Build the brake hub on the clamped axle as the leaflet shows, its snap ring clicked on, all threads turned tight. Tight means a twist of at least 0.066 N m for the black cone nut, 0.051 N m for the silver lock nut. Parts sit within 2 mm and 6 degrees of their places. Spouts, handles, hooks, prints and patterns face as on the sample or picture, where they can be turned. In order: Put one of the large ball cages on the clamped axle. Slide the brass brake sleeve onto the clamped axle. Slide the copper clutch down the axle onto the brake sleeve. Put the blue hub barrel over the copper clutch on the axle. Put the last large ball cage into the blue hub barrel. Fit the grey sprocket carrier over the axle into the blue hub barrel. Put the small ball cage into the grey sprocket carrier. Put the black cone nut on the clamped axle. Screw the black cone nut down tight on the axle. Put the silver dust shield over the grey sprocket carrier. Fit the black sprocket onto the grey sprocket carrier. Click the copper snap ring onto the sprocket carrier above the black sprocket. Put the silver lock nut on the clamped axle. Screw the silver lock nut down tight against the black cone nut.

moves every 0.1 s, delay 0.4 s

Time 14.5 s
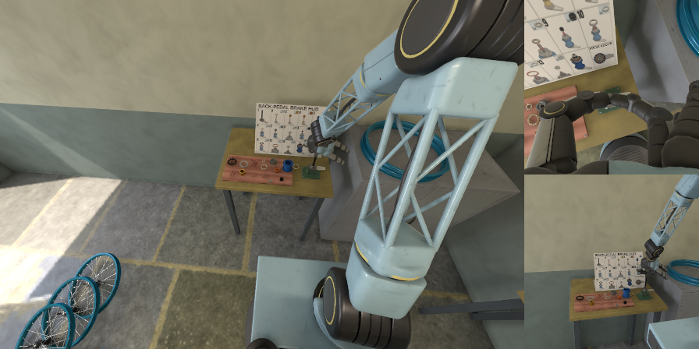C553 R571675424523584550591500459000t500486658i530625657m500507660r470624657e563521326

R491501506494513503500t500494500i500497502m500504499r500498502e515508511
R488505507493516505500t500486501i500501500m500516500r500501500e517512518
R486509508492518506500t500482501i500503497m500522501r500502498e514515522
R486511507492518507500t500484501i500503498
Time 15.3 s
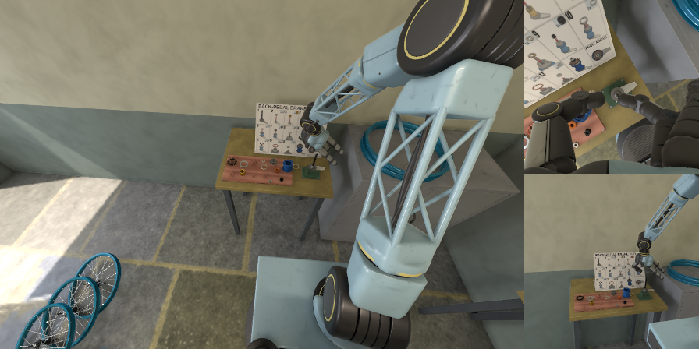C553 R565674427528590533576500435026t500474659i530624658m500524660r470623659e567523330

R488515507495518508500
R487516507495518509500r500503497
R487518507496518509500r500501499
R488520506497518509500
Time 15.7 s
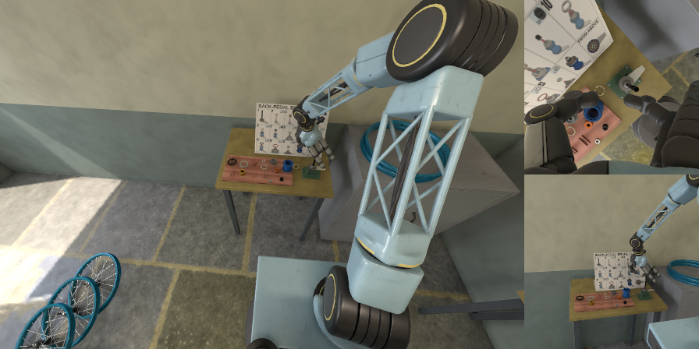C553 R559679430524595517557500418039t500467658i530625657m500530660r470622660e570531339

R489523506498518509500
R490525506498516509500
R493529505499512507500e517525517
R495531503499508505500e516524516
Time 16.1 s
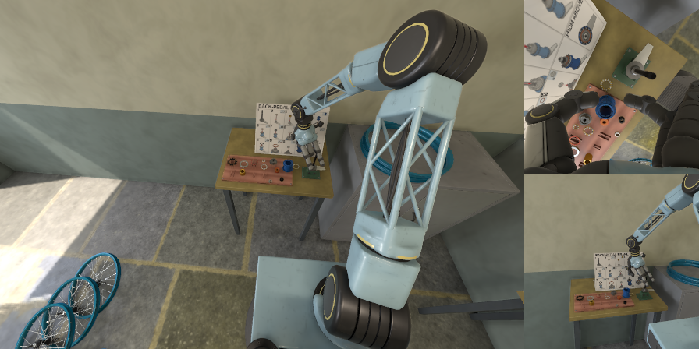C553 R554686432516599506535500406038t500468658i530625657m500530660r470625657e573539347

R498532501
R499529501
R500524500
R501515500
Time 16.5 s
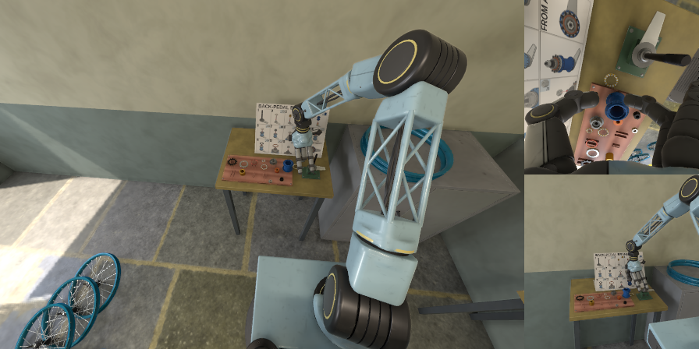C553 R550697434507600501515500401038t500468658i530625657m500530660r470625657e577547354

R501507500
hold
hold
hold
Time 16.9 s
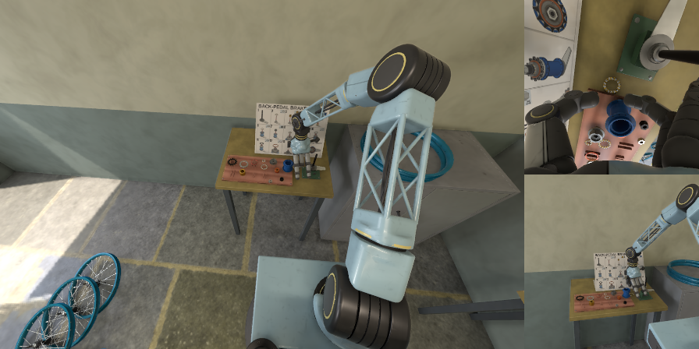C553 R550708434505600500513499401038t500468658i530625657m500530660r470625657e579555360

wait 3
R500506499
R499513499
R499521498
R499523499
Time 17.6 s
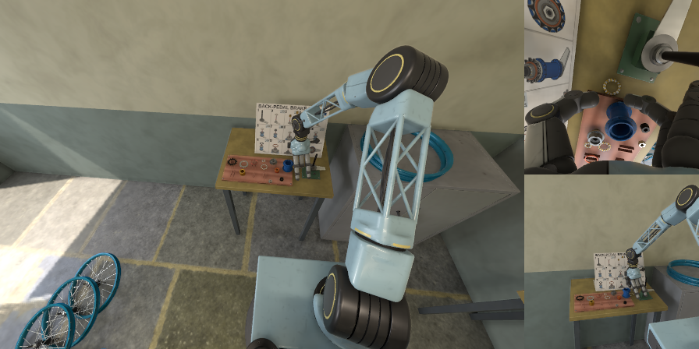C553 R550709435505600500513500401038t500468658i530625657m500530660r470625657e579556361

R500519499
R501513500
R501506500
hold
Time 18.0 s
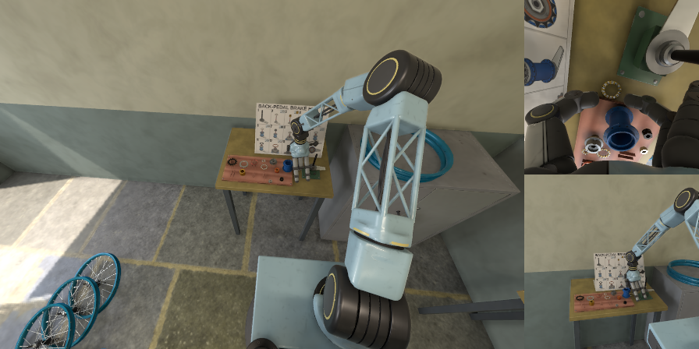C553 R549715434505600500513500401038t500468658i530625657m500530660r470625657e579559363

hold
Rt500502500m500498500
Rt500505500m500495500
hold
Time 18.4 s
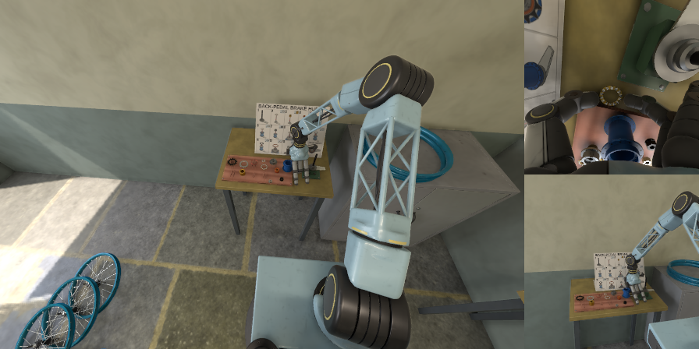C553 R550720434505600500513500401038t500468658i530625657m500530660r470625657e578562365

Rt500504500m500495500
Rt500503500m500495500
Rt500499500i500499501m500497499r500499501
Rt500501498i500495504m500495497r500493506
Rt500501498i500492507
Rt500504499i500492506m500494498r500492506
Rt500504499i500492506r500492506
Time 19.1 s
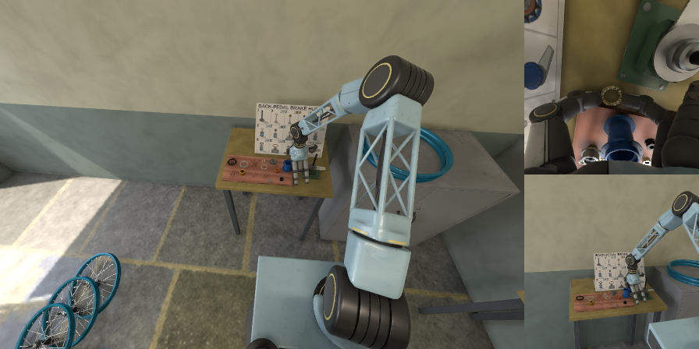C553 R550719434505600500513500401031t500472658i530625657m500526661r470625657e578562365

Ri500492506m500495499r500492506
Ri500492505r500492505
R500500500501501500500i500492505r500492505
Rr500492505
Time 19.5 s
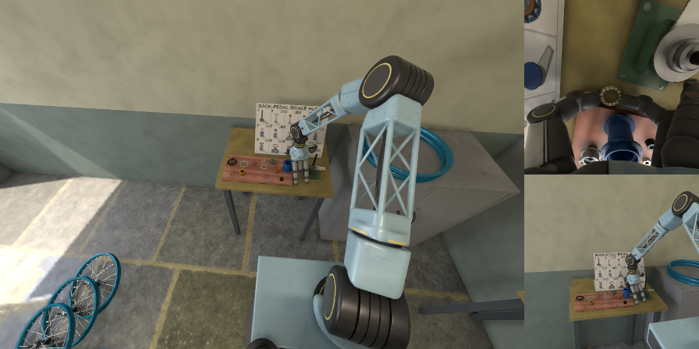C553 R550719434505600500513500401031t500471658i530618663m500525660r470618662e578562365

Ri500493504r500492505
hold
R500498501i500493504r500492505
R500492501
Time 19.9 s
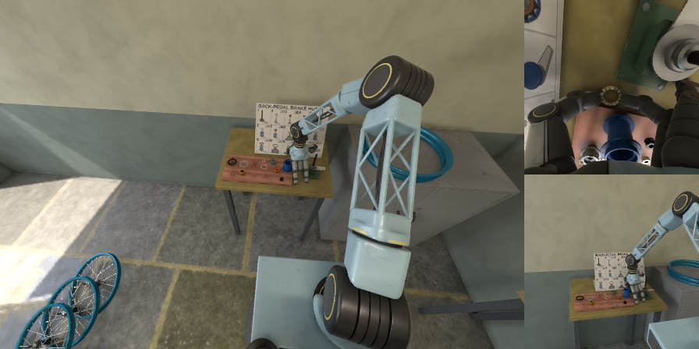C553 R550719434505600500513499401031t500471658i530610668m500525661r470613666e578562365

R500481501502499500500i500493504r500492505
R501468499501497500500m500494497r500493504
R504457496500493500500e508473479
R507451494500487500500e512470474
R509453492500482500500e515472472
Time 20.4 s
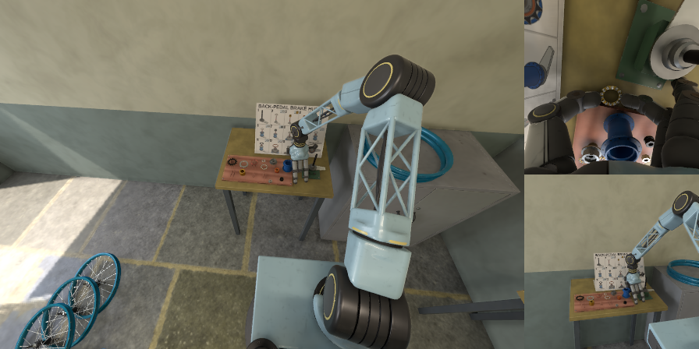C553 R550718434505600500512499401031t500471658i530604672m500525661r470608669e578561364

R509459490500480500500e517477474
R510466490499480500500e517482477
R510471491499480500500
R510474491499480500500
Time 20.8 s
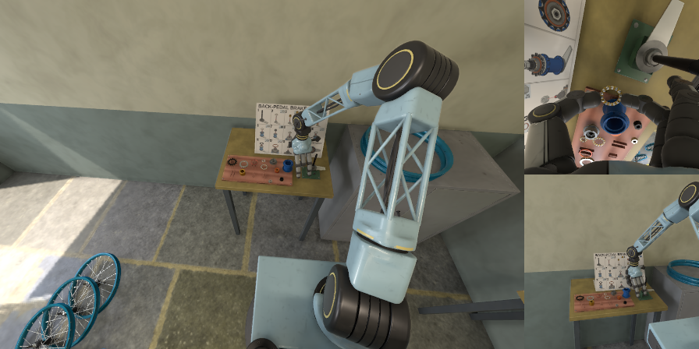C553 R551703433505600501522500402031t500471658i530600674m500525660r470601673e581551357

R510477490500480500500
R510478491500480500500
R510479491500480500500
R510480491499480500500
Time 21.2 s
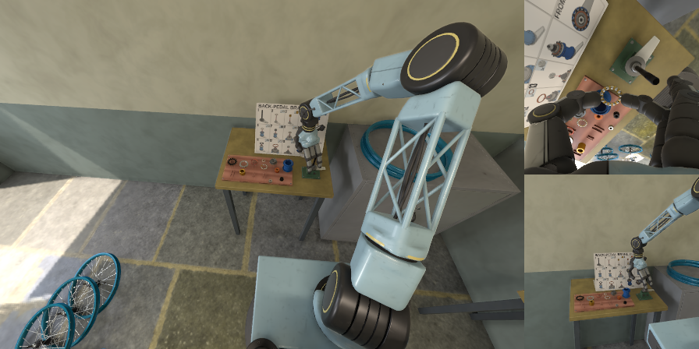C553 R555687429505600503548500412030t500471658i530600674m500525660r470601673e588543347

R510481490499480500500
R510482490500480500500
R510485490500480499500
R509488491500481499500
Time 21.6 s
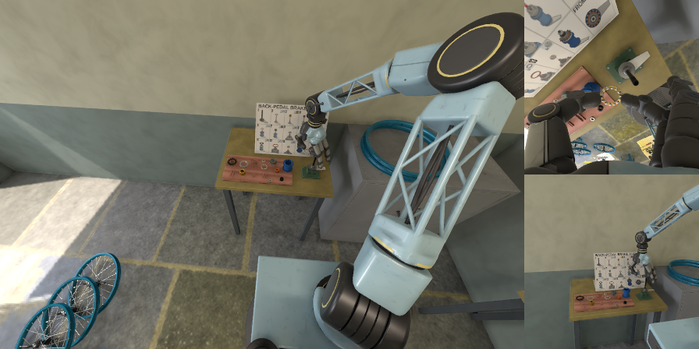C553 R559678425504600504571500429031t500471658i530600674m500525660r470601673e594538339

R508492493500482500500
R507500494499486500500
R505509495499491500500e506503501
R502515497500495500500
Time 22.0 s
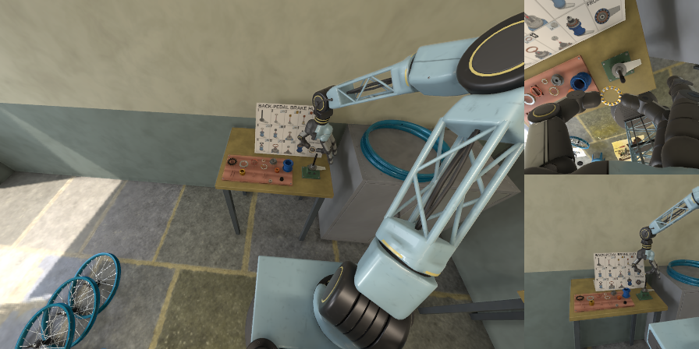C553 R563671421503600505589499455030t500471658i530600674m500525660r470601673e601535331

R500516499
R500511500
R500505500
R500501500
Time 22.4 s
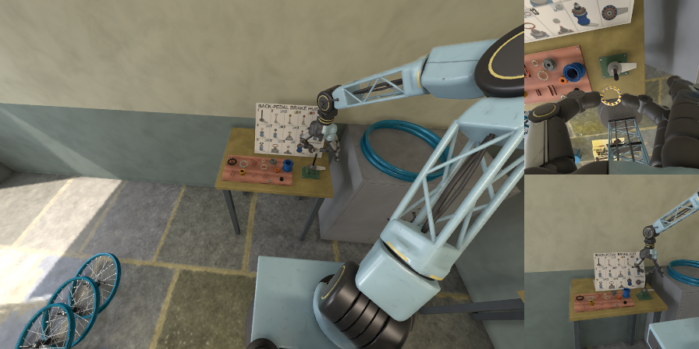C553 R565672419502600505596499472030t500471658i530600674m500525660r470601673e604536330

hold
hold
hold
hold
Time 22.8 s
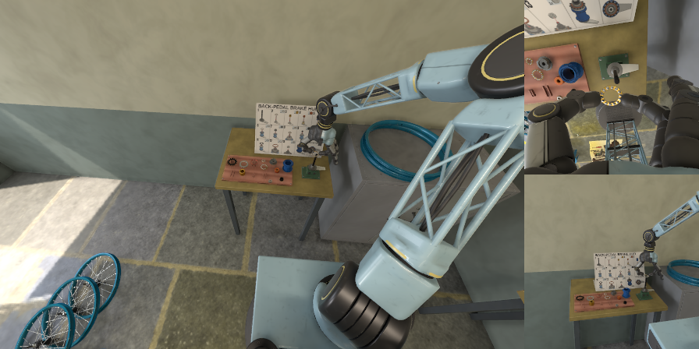C553 R565676419502600505596499473030t500471658i530600674m500525660r470601673e605537331

hold
R504502504500499500500
R507505508
R510509510500499500500
R509513509500499500500
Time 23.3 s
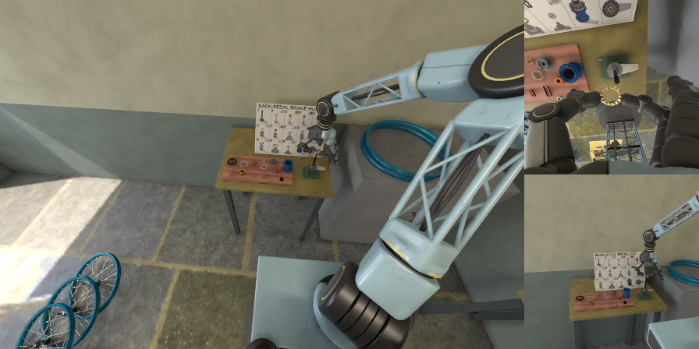C553 R565676419502600505596499472030t500471658i530600674m500525660r470601673e605537331

R506523505
R502532503
R500540501
R500542500
